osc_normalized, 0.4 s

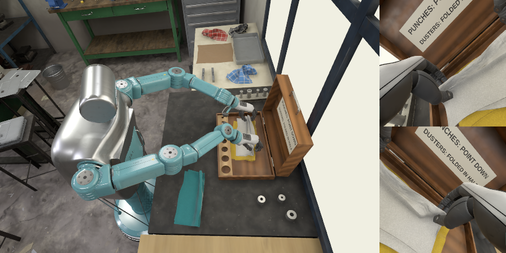R 724 71 46, 24 0 -97, 97 -1 24, 13, tips 16 33 125, 21 62 125, 4 61 125. L 725 270 42, 21 0 -98, -98 0 -21, 22, tips 15 -28 125, 20 -65 125, 4 -65 125. Base. Camera 553 -555 1005, -13 63 -77, 99 5 -12

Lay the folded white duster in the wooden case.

[0.029, 0.002, 0.024, -0.005, -0.025, 0.000, 0.49, 0.001, -0.037, 0.002, 0.001, 0.028, 0.000, 0.000, 0.035, 0.001, 0.065, -0.001, 0.023, -0.006, -0.049, 0.002, 0.35, -0.003, 0.030, 0.001, 0.003, -0.033, 0.001, 0.000, -0.031, 0.001, 0.000, 0.000, 0.000]
